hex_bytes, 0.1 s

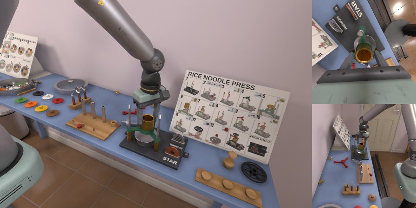R 1 360 492, 0 100 1, -80 0 -61, 63. Base. Camera 490, 5 51 86, 100 -9 0

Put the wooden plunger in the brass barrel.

8067FB70080180180E6CF800800800
